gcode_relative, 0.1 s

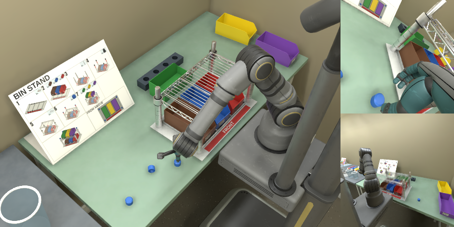R 290 277 67, 0 0 -100, 71 -71 0, 42, tips 13 12 104, 18 67 105, 3 67 105. Base. Camera -201 884 1146, 44 -51 -74, -75 -66 1

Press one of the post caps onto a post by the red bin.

G91 G1 X-0.3 Y-0.1 Z-4.3
